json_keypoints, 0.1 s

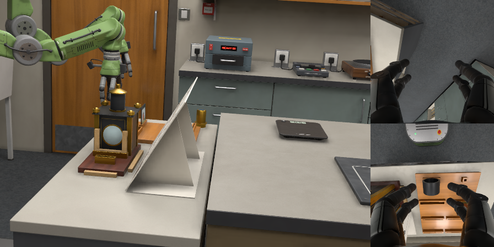R 480 38 139, 0 0 -100, 2 100 0, 63, tips 19 -40 146, 18 39 146, -18 40 146, -18 -39 146. L 439 467 172, 18 8 -98, -38 92 0, 93, tips 18 54 147, 18 -54 146, -18 -54 147, -18 54 147. Base. Camera 905 -1797 543, -8 97 -25, 99 9 6
{"right": {"points": [480.5, 38.7, 258.9, 479.4, -3.0, 139.0, 481.3, 79.8, 138.7], "thumb": [18.6, -39.7, 146.4], "index": [18.4, 39.0, 146.4], "middle": [-18.4, 39.5, 146.4], "ring": [-18.4, -39.0, 146.3]}, "left": {"points": [417.4, 458.2, 289.8, 417.9, 519.5, 172.3, 460.8, 415.3, 172.1], "thumb": [17.9, 54.3, 146.8], "index": [18.4, -54.5, 146.3], "middle": [-18.4, -54.5, 146.6], "ring": [-18.4, 54.5, 146.8]}, "base": [0.0, 0.0, 0.000]}

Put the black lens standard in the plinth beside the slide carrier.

{"right": {"points": [481.3, 37.8, 256.0, 480.2, -4.0, 136.1, 482.0, 79.0, 135.9], "thumb": [18.6, -39.6, 146.4], "index": [18.4, 39.7, 146.2], "middle": [-18.4, 39.6, 146.3], "ring": [-18.4, -39.7, 146.1]}, "left": {"points": [417.4, 458.1, 289.8, 417.9, 519.6, 172.3, 461.0, 415.1, 172.1], "thumb": [18.0, 54.4, 146.8], "index": [18.4, -54.8, 146.3], "middle": [-18.4, -54.8, 146.6], "ring": [-18.4, 54.8, 146.8]}, "base": [0.1, -0.2, 0.000]}
